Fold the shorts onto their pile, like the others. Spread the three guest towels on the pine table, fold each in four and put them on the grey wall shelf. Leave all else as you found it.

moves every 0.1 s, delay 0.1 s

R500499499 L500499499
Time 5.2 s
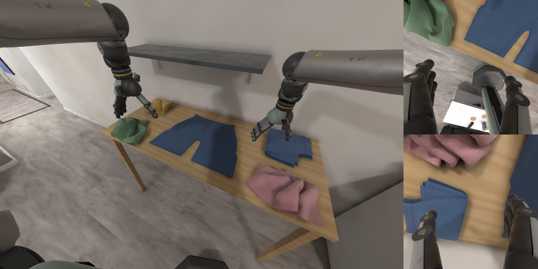C541 R579602362500600500401500512126t500425645i523574647m500574647r477574647e601515290 L435576368500600501599500487126t500576645i523426647m500426647r477426647e411500295 E508541

hold
R500500498 L500500498
Re499500503 Le500499503
Re500498504 Le499497504
R500500499e500497504 Le499496505
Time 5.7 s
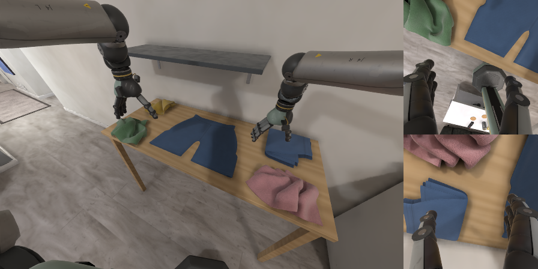C541 R579603362500600500401500512126t500425645i523574647m500574647r477574647e601516290 L435577368500600501599500487126t500576645i523426647m500426647r477426647e411501295 E508541

Re500497504 L501500499e499495505
Re500495504 L501500499e498494504
Re500494504 Le497493505
Re501494505 Le497493505
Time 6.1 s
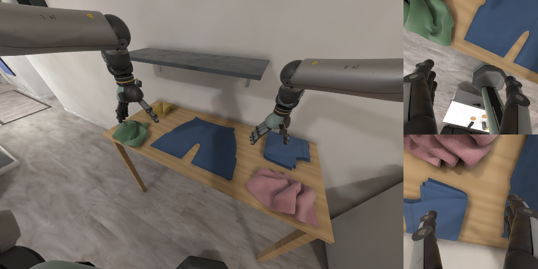C541 R579608362500600500401500512126t500425645i523574647m500574647r477574647e601519291 L436582368500600501599500487126t500576645i523426647m500426647r477426647e409504296 E508541

Re501494505 Le497492506
Re501493505 Le497491506
Re500493505 Le497490506
Re500492506 Le497490506
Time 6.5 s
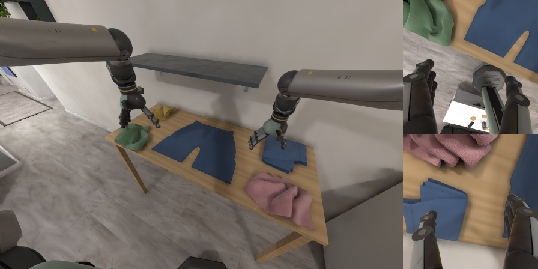C541 R579616362500600500401500512126t500425645i523574647m500574647r477574647e603523293 L436590368500600500599500487126t500576645i523426647m500426647r477426647e407507298 E508541

Re500492506 Le497490506
Re500492506 Le498490506
Re499492506 Le498490506
Re499492506 Le499490507
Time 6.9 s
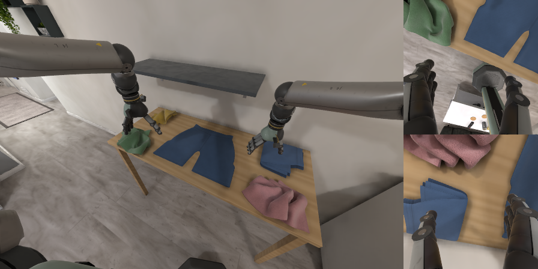C541 R579625362500600500401500512126t500425645i523574647m500574647r477574647e603528294 L436599368500600500599500487126t500576645i523426647m500426647r477426647e404511299 E508541

Re499492506 Le499489506
Re498492506 Le499489507
Re498492506 L500499498e500490507
Re497492505 Le500490507
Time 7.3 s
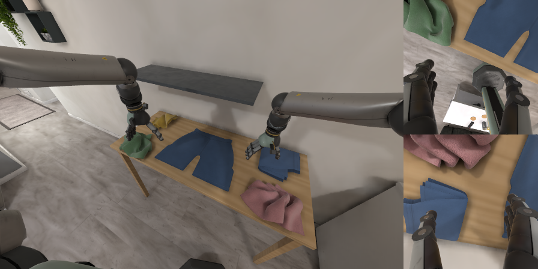C541 R579635362500600500401500512126t500425645i523574647m500574647r477574647e604533296 L436609368500600500599500487126t500576645i523426647m500426647r477426647e403516301 E508541

Re497493505 Le501490506
Re497494505 Le502490506
Re497494505 Le502491507
R501498499e497494505 Le502492506
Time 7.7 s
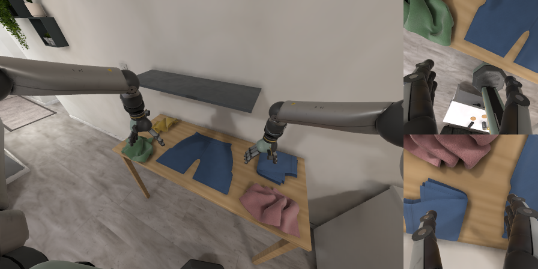C541 R579643362500600500401500512126t500425645i523574647m500574647r477574647e603537298 L435617367500600500599500487126t500576645i523426647m500426647r477426647e402519303 E508541

Re497496504 L500498499e502493506
Re497497504 Le502494505
Re497497503 Le502495504
Re497498503 Le503497504
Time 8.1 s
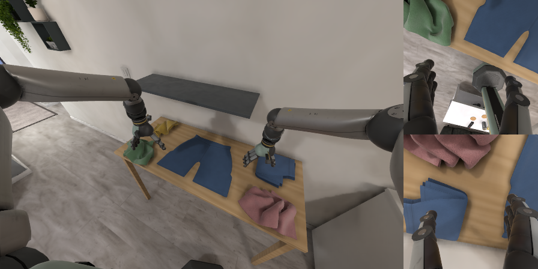C541 R579651362500600500401500512126t500425645i523574647m500574647r477574647e603542299 L435624368500600501599500487126t500576645i523426647m500426647r477426647e402523305 E508541

hold
Re497499502 Le503498503
hold
hold
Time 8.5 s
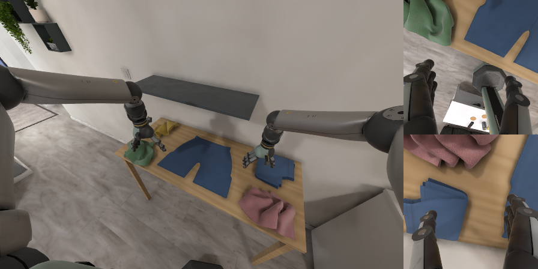C541 R579653362500600500401500512126t500425645i523574647m500574647r477574647e602543299 L435627367500600501599500487126t500576645i523426647m500426647r477426647e402524306 E508541

hold
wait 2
Li500497499r500497499
Li500488494r500488494
Li500482490r500482490
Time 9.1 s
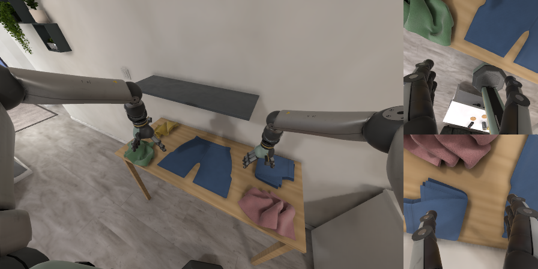C541 R579653362500600500401500512126t500425645i523574647m500574647r477574647e602543299 L435627367500600501599500487126t500576645i523425646m500426647r477425646e402524306 E508541

Li500481489r500481489
Li500486491r500486491
Li500490492r500490492
Li500492493r500492493
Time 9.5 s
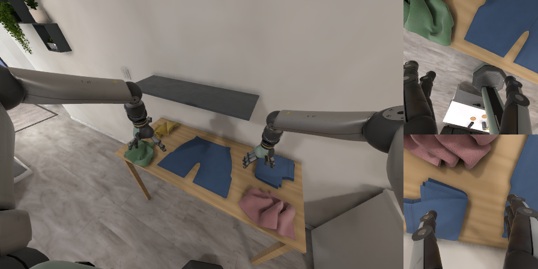C541 R579653362500600500401500512126t500425645i523574647m500574647r477574647e602543299 L435627367500600501599500487126t500576645i523406636m500426647r477406636e402524306 E508541

Li500494495r500494495
hold
Ri500504499r500504499 Li500499500r500499500
Ri500512494r500512494 Li500499500r500499500
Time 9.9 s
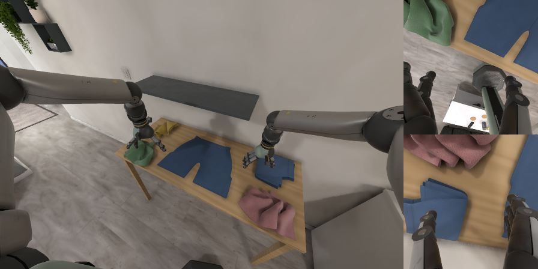C541 R579653362500600500401500512126t500425645i523574647m500574647r477574647e602543299 L435627367500600501599500487126t500576645i523397629m500426647r477397629e402524306 E508541

Ri500518490r500518490
Ri500518490r500518490
Ri500514491r500514491
Ri500512491r500512491
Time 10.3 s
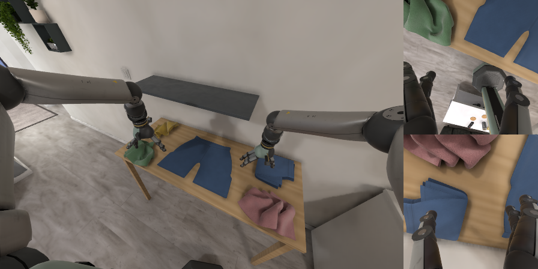C541 R579653362500600500401500512126t500425645i523593637m500574647r477593637e602543299 L435627367500600501599500487126t500576645i523398630m500426647r477398630e402524306 E508541

Ri500505495r500505495
hold
Rt500501500i500505495m500499500r500505495 Lt500499500m500501500
R499499498t500505500m500496500 L501499498500498500500t500496500m500505500
R498500497501501500500t500508500m500492500e501505500 L502501497501495499500t500492500m500508500e497507502
